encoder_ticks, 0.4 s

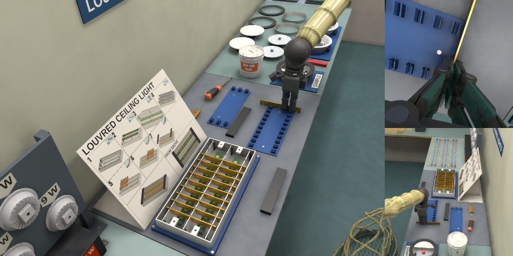R joints 109 62 50 127 83 66 -110, 561 -296 31, 0 0 -100, -11 -99 0, 1. Torso joints 607. Camera 515 742 812, 31 -69 -66, -94 -34 -8
3291,2759,2613,3494,2989,2800,791,1,607

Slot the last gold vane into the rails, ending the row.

3308,2764,2617,3502,3004,2814,788,0,607
